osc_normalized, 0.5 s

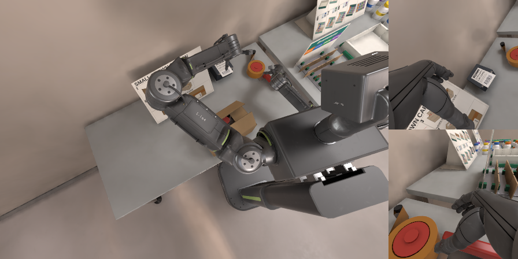R 554 -221 96, 67 17 -72, 25 -97 0, 68, tips 13 -2 104, 18 79 105, 4 79 105, -11 79 102, -23 81 89. L 516 106 372, 0 0 -100, -98 17 0, 81, tips 13 11 103, 18 -87 105, 3 -89 105, -11 -90 102, -23 -88 86. Base. Camera 0 349 1061, 33 -2 -95, -29 -96 -8

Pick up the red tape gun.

[0.011, -0.002, -0.255, -0.006, 0.010, 0.005, -0.50, -0.001, 0.017, 0.000, -0.001, -0.015, 0.000, 0.000, -0.013, 0.000, 0.000, -0.014, 0.000, -0.001, -0.011, 0.003, 0.000, 0.000, 0.000, 0.000, 0.000, 0.000, -1.00, 0.000, 0.000, 0.000, 0.000, 0.000, 0.000, 0.000, 0.000, 0.000, 0.000, 0.000, 0.000, 0.000, 0.000, 0.000, 0.000, 0.000, 0.000]
